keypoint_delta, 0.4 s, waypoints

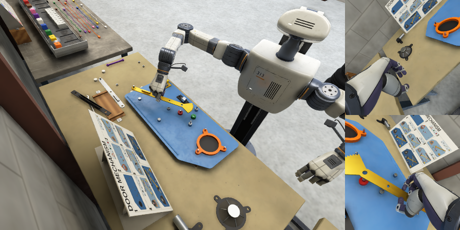R -21 734 716, 0 100 0, -37 0 -93, 12, tips 17 27 108, 19 63 109, 6 45 63, -10 43 56, -22 41 51. L 535 662 281, 0 100 0, 91 0 42, 27, tips 15 -26 124, 24 -67 126, 6 -67 125, -10 -40 66, -21 -39 59. Base. Camera 826, 5 77 63, 100 -6 0

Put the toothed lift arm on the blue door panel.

R500525501496500489504499511t500509494i502489493m500500501r500500500l500500500 L500500500497500498505500502t500500500i500500499r500500500l500500500 B500500500
